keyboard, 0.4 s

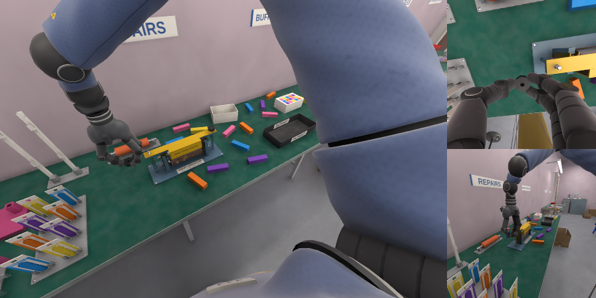R -347 457 397, -1 100 0, 94 1 34, 19, tips 0 -22 176, 15 19 178, -15 19 177. Base. Camera 1371, 0 71 71, 100 0 0

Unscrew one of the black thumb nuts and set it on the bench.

> a29 f30 s30 e39 x15
